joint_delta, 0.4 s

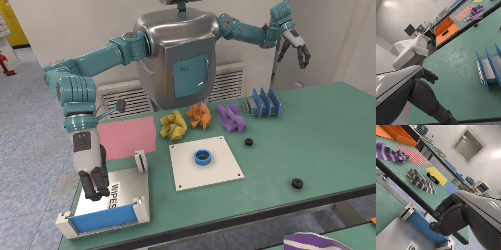R joints 92 75 -70 83 -115 63 -147, 602 -548 134, 7 -2 -100, 92 -38 8, 15, tips 15 32 124, 21 61 126, 4 62 125. L joints 39 65 1 135 65 -99 40, 452 342 159, 0 0 -100, -100 0 0, 96, tips 15 12 123, 21 -106 124, 4 -106 125. Torso joints 195. Base. Camera 975 -535 503, -70 42 -57, 56 83 -8

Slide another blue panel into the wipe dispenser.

R507523519676512566546501t500500500i500500500m500500501 B500500500
